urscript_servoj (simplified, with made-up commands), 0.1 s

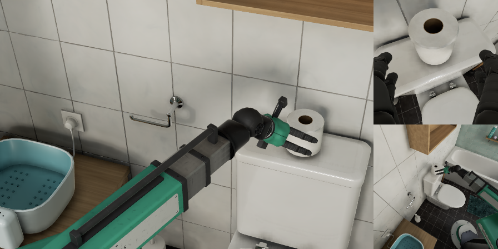R joints -24 63 63 0 -42 90, 771 319 911, 68 30 -67, 41 -91 0, 126, tips 18 -74 147, 18 74 147, -18 74 147, -18 -74 147. Torso joints 745. Camera 44 -753 2053, 28 70 -65, 91 -41 -4
servoj([-0.4158, 0.063, 0.063, 0.0032, -0.7330, 1.5642])
rq_move(0)
set_thumb([0.018, -0.074, 0.147])
set_index([0.018, 0.074, 0.147])
set_middle([-0.018, 0.074, 0.147])
set_ring([-0.018, -0.074, 0.147])
set_torso([0.745])

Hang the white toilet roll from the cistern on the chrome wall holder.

servoj([-0.4160, 0.070, 0.070, 0.0051, -0.7550, 1.5646])
set_torso([0.744])
